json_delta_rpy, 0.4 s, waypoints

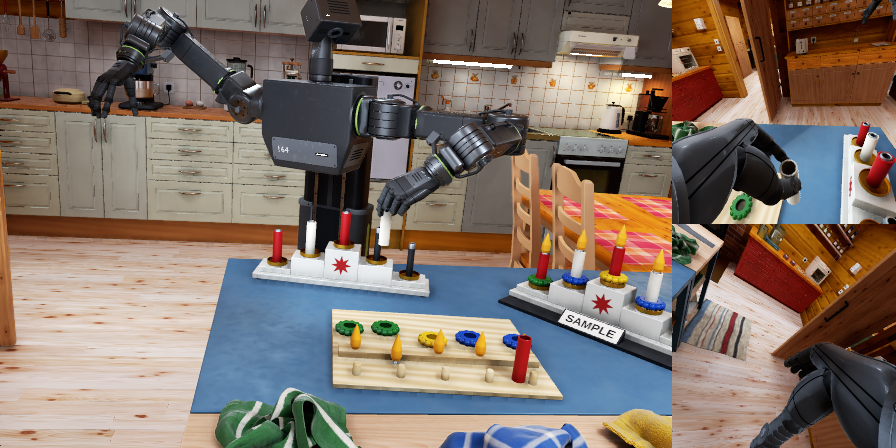R 494 -282 336, 0 0 -100, 100 0 0, 81, tips 13 -10 103, 18 89 104, 3 90 105, -11 90 102, -24 88 86. L 447 358 203, -26 -47 -84, -87 49 -1, 8, tips 13 -24 104, 13 -51 105, 5 -38 53, -8 -34 48, -18 -34 43. Base. Camera 1519 724 480, -88 -39 -26, -42 91 7

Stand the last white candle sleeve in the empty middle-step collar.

{"right": {"position": {"x": -0.2, "y": 0.0, "z": 0.1}, "rotation": {"roll": 0.0, "pitch": -0.1, "yaw": 0.0}}, "left": {"position": {"x": -108.1, "y": -50.0, "z": 11.5}, "rotation": {"roll": -0.6, "pitch": 0.4, "yaw": -23.3}, "grip": 0.00, "thumb": {"thumb_x": 1.0, "thumb_y": -12.4, "thumb_z": -3.7}, "index": {"index_x": 2.2, "index_y": 11.3, "index_z": -3.6}, "ring": {"ring_x": -0.6, "ring_y": 0.7, "ring_z": 0.4}, "little": {"little_x": 0.3, "little_y": 0.0, "little_z": -0.1}}}
